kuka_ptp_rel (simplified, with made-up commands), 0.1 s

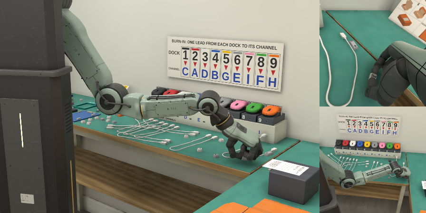R joints 92 26 71 12 -60 3, 125 -682 8, 24 -1 -97, -6 -100 0, 5, tips 22 38 129, 24 70 131, 8 54 76, -14 51 68. Torso joints 635. Base. Camera -1298 -671 552, 95 20 -24, 21 -98 0

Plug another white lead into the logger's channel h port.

PTP_REL {A1 0.60, A2 0.56, A3 -0.98, A4 2.33, A5 -0.62, A6 -4.36}
GRIP(0.0)
